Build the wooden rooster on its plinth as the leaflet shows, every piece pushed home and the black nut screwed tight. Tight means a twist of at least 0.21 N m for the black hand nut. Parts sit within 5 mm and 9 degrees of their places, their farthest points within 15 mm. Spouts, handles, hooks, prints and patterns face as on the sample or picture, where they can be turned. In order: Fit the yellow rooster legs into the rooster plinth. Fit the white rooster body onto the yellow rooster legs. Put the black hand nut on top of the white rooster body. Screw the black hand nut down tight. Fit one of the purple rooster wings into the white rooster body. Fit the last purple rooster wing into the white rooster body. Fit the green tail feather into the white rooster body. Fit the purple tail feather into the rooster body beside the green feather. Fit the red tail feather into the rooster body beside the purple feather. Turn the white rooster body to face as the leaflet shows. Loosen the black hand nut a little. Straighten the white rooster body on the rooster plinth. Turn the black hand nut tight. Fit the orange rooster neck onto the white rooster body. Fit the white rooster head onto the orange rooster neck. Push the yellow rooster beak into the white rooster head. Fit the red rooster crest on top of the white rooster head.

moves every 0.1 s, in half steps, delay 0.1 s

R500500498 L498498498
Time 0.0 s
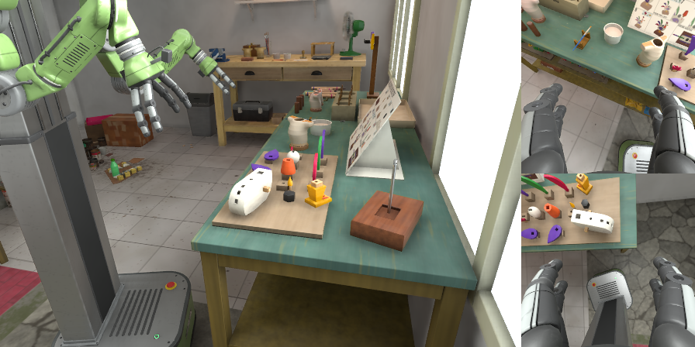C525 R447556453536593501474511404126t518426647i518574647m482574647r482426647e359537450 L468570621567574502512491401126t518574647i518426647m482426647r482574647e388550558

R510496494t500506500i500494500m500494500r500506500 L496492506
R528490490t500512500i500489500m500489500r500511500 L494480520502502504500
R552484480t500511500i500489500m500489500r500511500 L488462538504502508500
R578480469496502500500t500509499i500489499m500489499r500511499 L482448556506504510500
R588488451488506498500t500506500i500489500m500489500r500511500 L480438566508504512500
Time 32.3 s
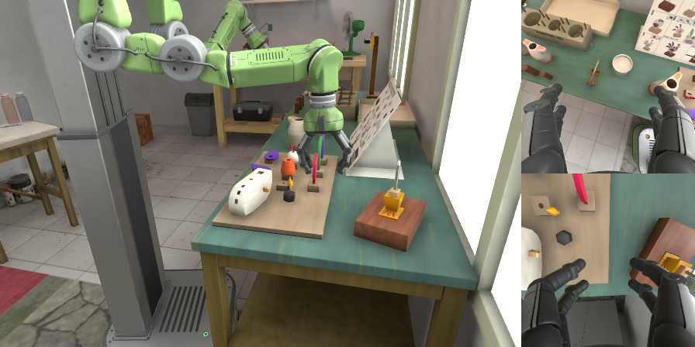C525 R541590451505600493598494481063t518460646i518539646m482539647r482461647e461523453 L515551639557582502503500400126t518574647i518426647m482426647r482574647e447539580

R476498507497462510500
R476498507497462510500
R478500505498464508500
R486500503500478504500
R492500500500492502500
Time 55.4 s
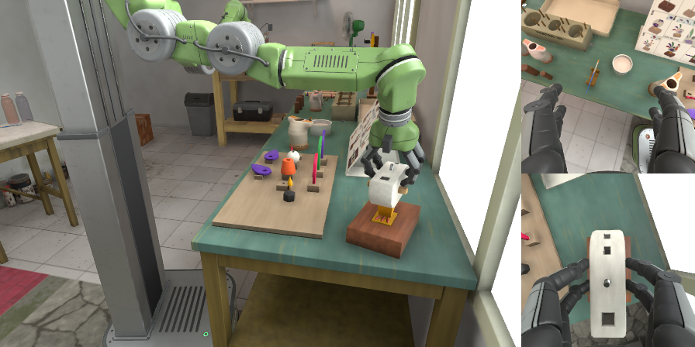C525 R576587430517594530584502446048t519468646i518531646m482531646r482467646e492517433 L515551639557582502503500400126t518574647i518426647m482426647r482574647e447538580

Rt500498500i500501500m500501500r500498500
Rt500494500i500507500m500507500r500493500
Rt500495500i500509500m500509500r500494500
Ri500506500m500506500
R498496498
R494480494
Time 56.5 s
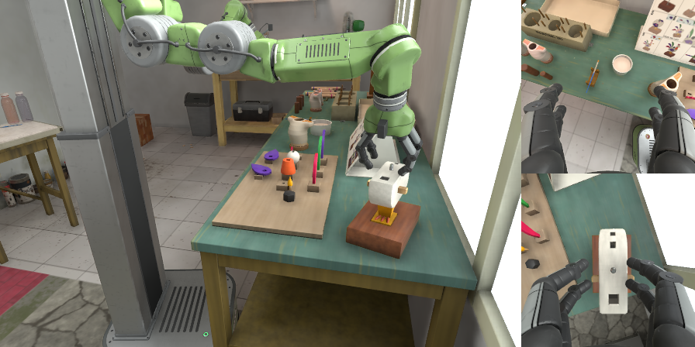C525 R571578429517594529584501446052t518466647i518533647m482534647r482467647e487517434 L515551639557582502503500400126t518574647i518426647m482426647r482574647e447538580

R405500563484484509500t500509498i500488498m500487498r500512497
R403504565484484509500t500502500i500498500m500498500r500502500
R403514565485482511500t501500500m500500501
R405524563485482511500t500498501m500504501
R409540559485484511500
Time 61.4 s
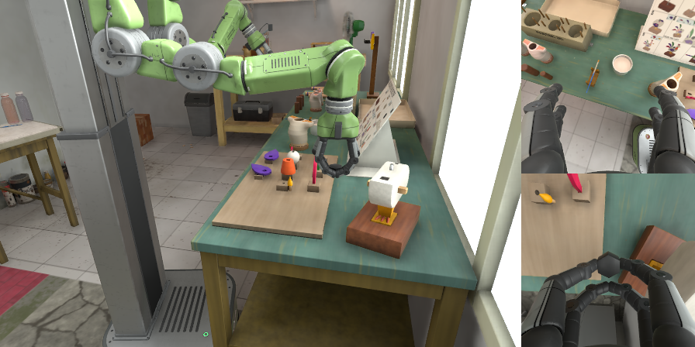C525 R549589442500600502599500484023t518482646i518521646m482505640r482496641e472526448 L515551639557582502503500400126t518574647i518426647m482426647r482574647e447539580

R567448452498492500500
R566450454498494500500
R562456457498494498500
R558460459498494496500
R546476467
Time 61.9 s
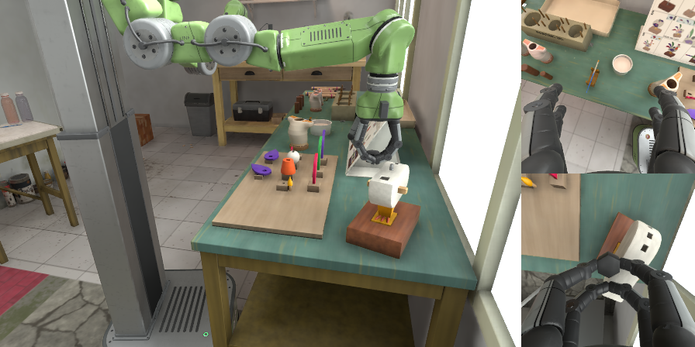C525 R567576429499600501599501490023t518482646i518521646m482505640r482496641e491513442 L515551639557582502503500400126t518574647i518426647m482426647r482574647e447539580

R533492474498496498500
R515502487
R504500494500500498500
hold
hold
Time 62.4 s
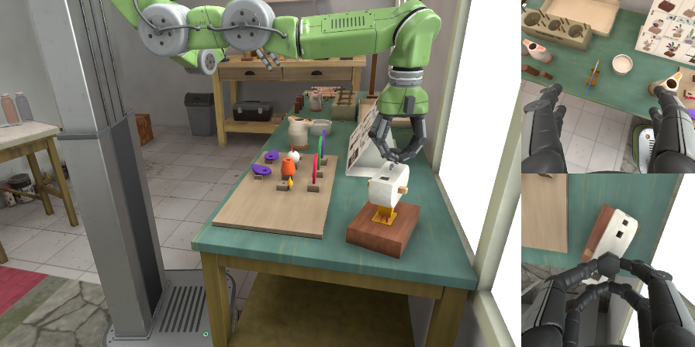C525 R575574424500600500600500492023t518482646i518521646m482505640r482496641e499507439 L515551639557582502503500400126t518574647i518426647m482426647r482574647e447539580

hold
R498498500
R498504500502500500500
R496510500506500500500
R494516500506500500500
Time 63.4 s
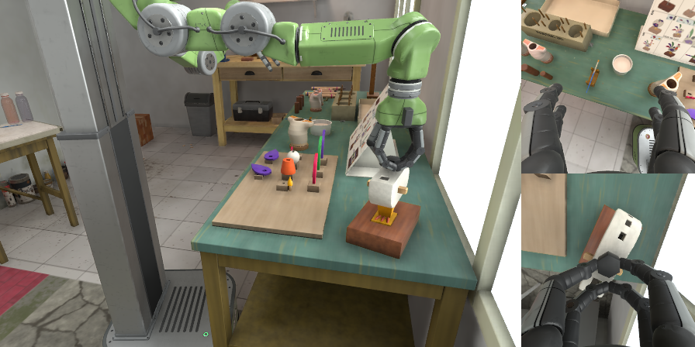C525 R574579424500600504600500492023t518482646i518521646m482505640r482496641e499509438 L515551639557582502503500400126t518574647i518426647m482426647r482574647e447539580

hold
hold
hold
R494500500502524500500
R490500501502552498500e486512503
R486500503500576498500e478516505
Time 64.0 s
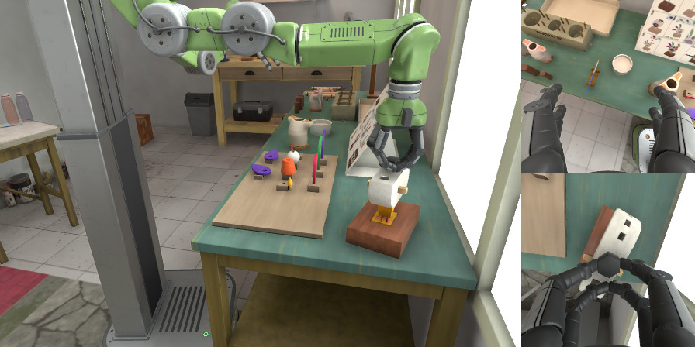C525 R574580424500600504599500486023t518482646i518521646m482505640r482496641e499509438 L515551639557582502503500400126t518574647i518426647m482426647r482574647e447539580

R484500507500592498500e476516509
R484500509500600498500e479520511
R487498511500602498500t501534481i499452468r500530478e481516513 Le502502500
R489498513498602498500
R491498515498602500500
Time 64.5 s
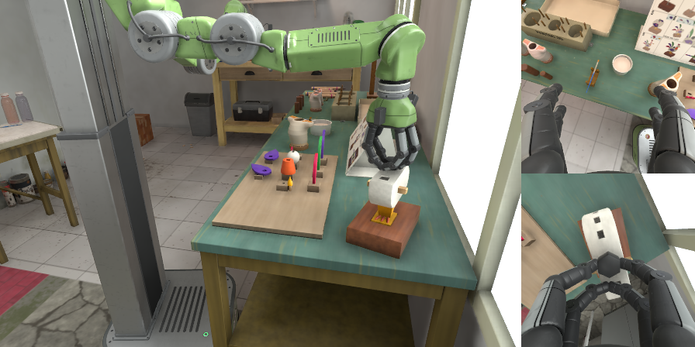C525 R572580426504600502566499425023t518482646i518521646m482505640r482496641e492513440 L515551639557582501503500400126t518574647i518426647m482426647r482574647e447538580

R495498514500602500500e499502512
R497498514500602500500e503502512
R501498514500602500500e507500512
R503498514500600500500e513494509
R503498512500586500500
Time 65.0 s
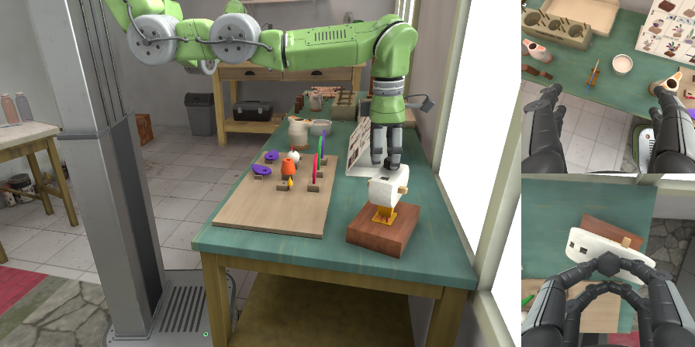C525 R571580430504600497472498404023t519482646i518521646m482505640r482496641e492513443 L515551639557582502503500400126t518574647i518426647m482426647r482574647e447539580

R502498508500566500500
R500498504500538500500
hold
hold
hold
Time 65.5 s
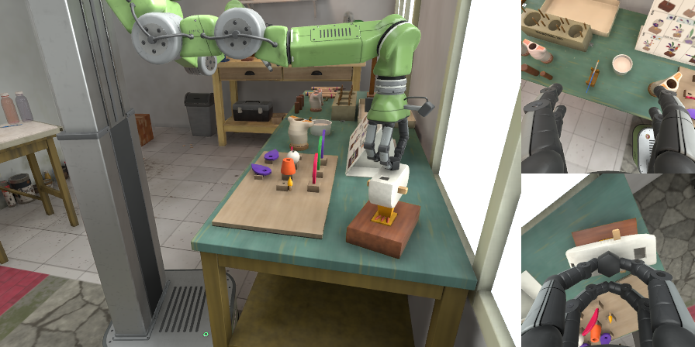C525 R572580432502600496430498429023t519482646i518521646m482505640r482496641e494511444 L515551639557582502503500400126t518574647i518426647m482426647r482574647e447539580

R496498498500500500500t500518493i500472488m500483491r500517491
Rt499500500i500499500m500499500r500501500
Rt500499500i500501500m500501500r500499500
Rt500499500i500501500r500499500
Rt500499499i500501499m500501499r500499499
Rt500498500i500502500m500502500r500498500
Rt500492500i500508500m500513503r500486503
Rt500491500m500516504r500483504
Rt500495500i500504500m500516504r500483504
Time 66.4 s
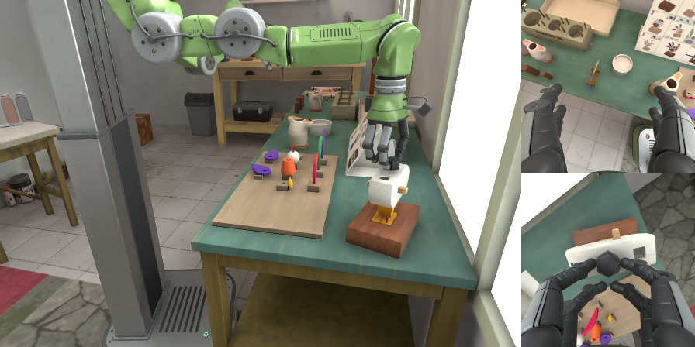C525 R572580432502600496430498429037t519474646i518527646m482513643r482487643e494511444 L515551639557582502503500400126t518574647i518426647m482426647r482574647e447539580

Ri500500501m500511502
Ri500498500m500506501r500494501
Ri500499500m500503501
Rm500502501r500498501
hold
R496498498500486500500
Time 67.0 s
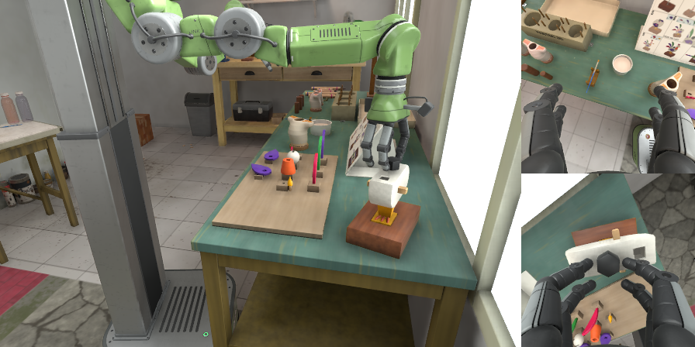C525 R572580432502600496430498429041t519471646i518528647m482528646r482472646e494511444 L515551639557582502503500400126t518574647i518426647m482426647r482574647e447539580

R494498494502462500500
R491498488502434500500
R489500485502410502500
R493498482502396502500
R497498482502390504500
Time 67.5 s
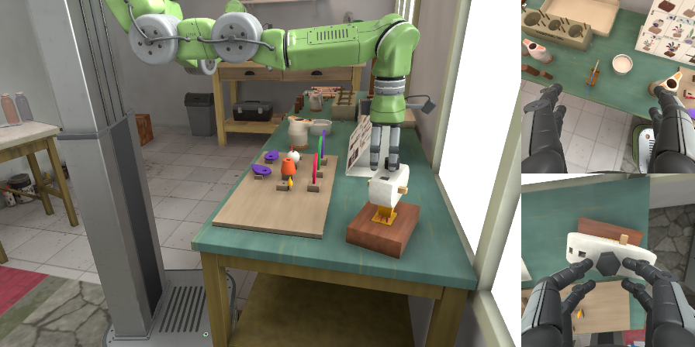C525 R571579430503600498475499403041t519471646i518528647m482528646r482472647e493513443 L515551639557582502503500400126t518574647i518426647m482426647r482574647e447539580

R501498480500390504500
R503498482500390502500
R505498484500390502500
R507498486500390500500
R509498489500390500500
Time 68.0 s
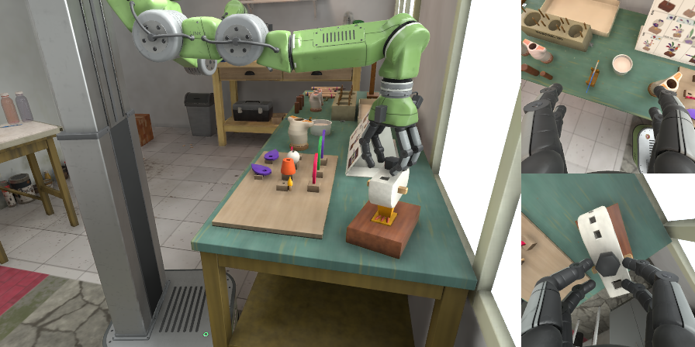C525 R572579426500600500568500427041t519471646i518528647m482528646r482472647e495514440 L515551639557582502503500400126t518574647i518426647m482426647r482574647e447539580

R512498491498392500500
R514498495498390500500
R514498497500390500500
R514498501500390498500
R514498505500390498500
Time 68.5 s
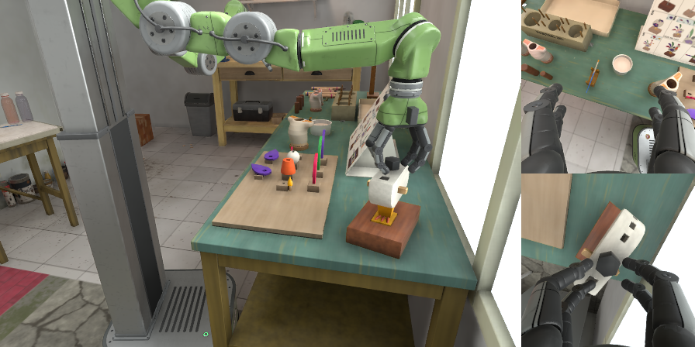C525 R576579424500600500599500516041t519471646i518528647m482528646r482472647e499513439 L515551639557582502503500400126t518574647i518426647m482426647r482574647e447539580

R510498507500388500500
R511496509500390500500
R507500512500390500500
R505498514500390498500
R501498516500390498500
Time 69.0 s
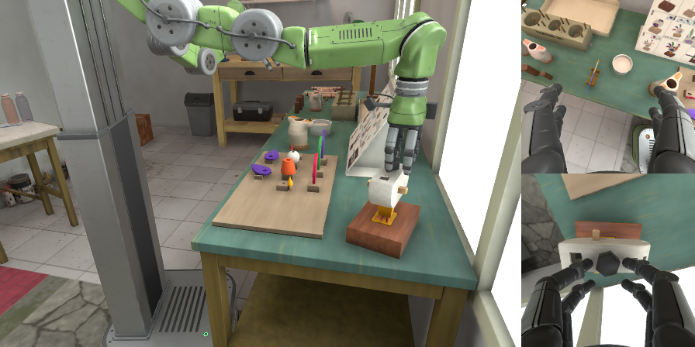C525 R579579427500600500541500591041t519471646i518528647m482528646r482472647e503512440 L515551639557582502503500400126t518574647i518426647m482426647r482574647e447539580

R497498518500390500500
R495498516498390500500
R491498515498390500500
R487500513500390500500
R487498513500390500500
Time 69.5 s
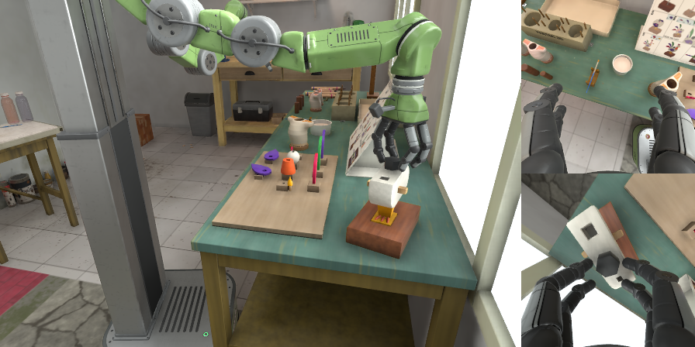C525 R579579431500600500446500584041t519471646i518528647m482528646r482472647e502515442 L515551639557582502503500400126t518574647i518426647m482426647r482574647e447539580

R484500509500398500500t500504501i500495500m500495500r500506500
R486500505500416500500t500510501i500489500m500489500r500511500
R490498503500444500500t500511500i500489500r500507500
R494498500500474500500t500506500i500495500m500495500r500506500
Rt500502499r500502499
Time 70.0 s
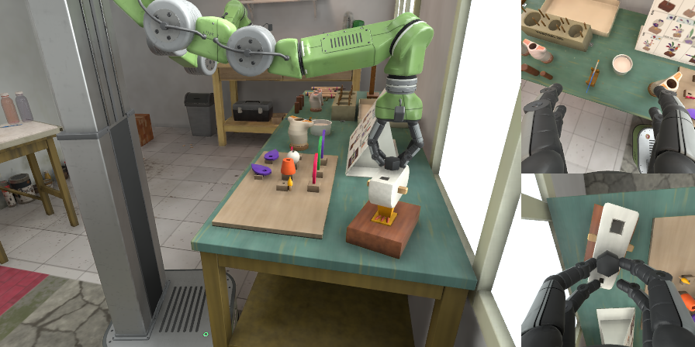C525 R576579433500600500404500527027t519479647i518522647m482519646r482480647e500520443 L515551639557582502503500400126t518574647i518426647m482426647r482574647e447539580

Rt500514494i500480492m500483493r500519492
R496500498500500500500t500525488i500465482m500468483r500533482
Rt500529485i500460477m500465479r500535479
Rt500527487i500462479m500479487r500521487
Rt500526488i500464481m500480489r500519489
Rt499525489i500465482m500481490r500518490
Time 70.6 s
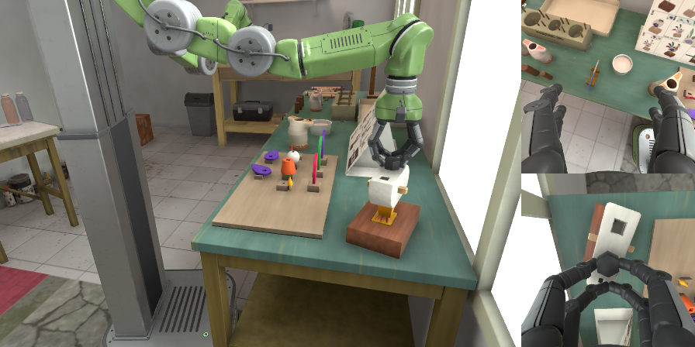C525 R576579433500600500403500526024t519481646i518520646m482506641r482496640e499520443 L515551639557582502503500400126t518574647i518426647m482426647r482574647e447539580

Rt499524489i500466483m500482491r500517491
R498496500500504500500t500523490i500467484m500483491r500516492
R500498498500526500500i500467485m500484492
R504498496500550500500t500522491i500468485r500516492
R508498494500576500500i500469486m500485492r500515492
R508498492500594500500t500521491i500470486m500486492r500514493
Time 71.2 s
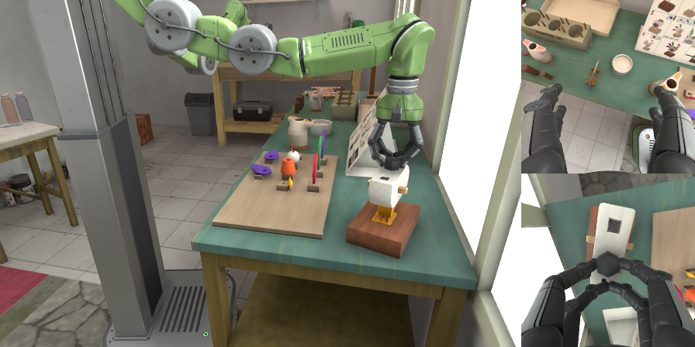C525 R577579433500600500410500543024t519481646i518520646m482506642r482495641e500518443 L515551639557582502503500400126t518574647i518426647m482426647r482574647e447539580

R507498488502602498500t500520492i500471487m500487493r500513494
R505498486502604498500i500472488m500488494r500512494
R503498484500606500500t500519492
R501500484500604500500t500519493i500473489r500511495
R497500484500604500500m500489495
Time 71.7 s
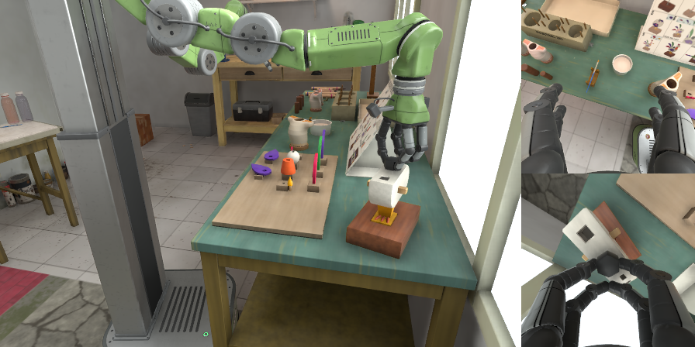C525 R579580430500600500477500597024t518480646i518520646m482506642r482495642e503513441 L515551639557582502503500400126t518574647i518426647m482426647r482574647e447539580

R493500484500604500500t500518493i500474489r500510495
R491500484500604500500m500490495
R489500487500604500500t500517493i500475490m500491495r500509495
R485500489502604498500t500517494i500476491m500491496r500508496
R483500491502604498500i499477491m500492496
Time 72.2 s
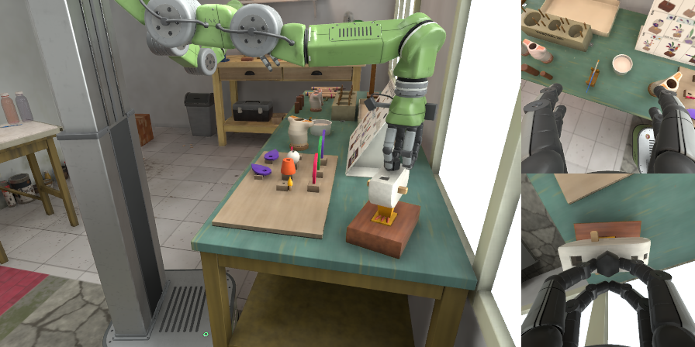C525 R579580426500600500564500577024t518480646i518520646m482506642r482495642e503510440 L515551639557582502503500400126t518574647i518426647m482426647r482574647e447539580

R484500493500604500500t500516494
R484500495500606502500
R482500499500606500500i499478491m500493496r500507497
R482500501500604500500i499478491r500506497
R482500505500604500500t500515495i499478492m500493497
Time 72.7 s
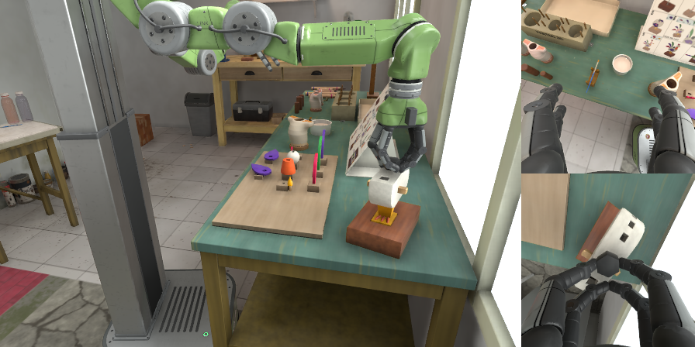C525 R575580424500600500600500493024t518480647i518520646m482507642r482495642e499509439 L515551639557582502503500400126t518574647i518426647m482426647r482574647e447539580

R484500507502604500500i499478491
R486498509500604498500
R487500511500604500500
R491500513500604500500i499478492
R493498514500604500500i499479492m500494497
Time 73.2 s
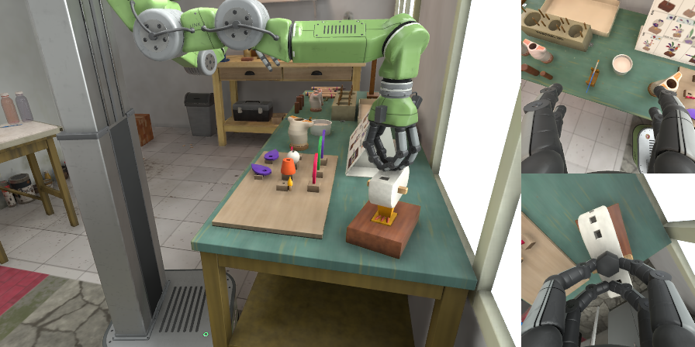C525 R571580426501600500554500416025t518480647i518520646m482507642r482495642e496506440 L515551639557582502503500400126t518574647i518426647m482426647r482574647e447539580

R495498514500604500500i499480493r500505498
R499500514500604500500t501514495i499480493m500495498
R501500514500604500500t501513495i498480493r500504498
R503498514502602500500i498481493m500496498
R505498510502588500500i498481493r500503498
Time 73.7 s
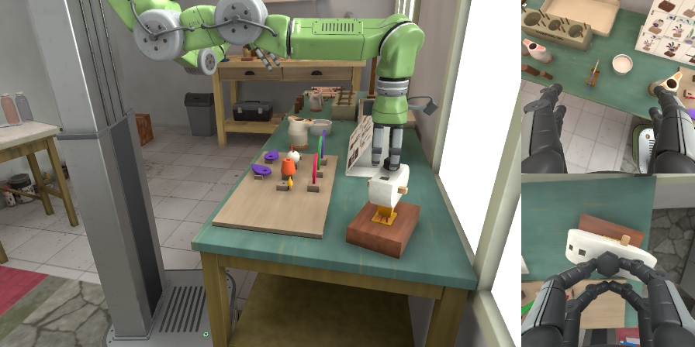C525 R571580430500600500464500407025t518480647i518521647m482507643r482495642e495504442 L515551639557582502503500400126t518574647i518426647m482426647r482574647e447539580

R504500506500570500500i498481494r500503499
R502498504500540500500i498481493
R498498500i498480492m500495498r500504498
Ri498480492r500505498
Ri498480492
